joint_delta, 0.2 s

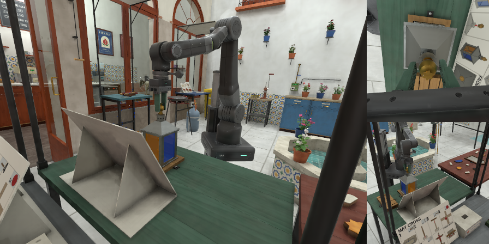R joints 54 22 82 0 75 64, 278 -406 1057, 1 0 -100, 89 -46 0, 40. Torso joints 422. Camera 997 -379 1192, -96 10 -26, 9 99 4

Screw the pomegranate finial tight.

R500501499500502245500
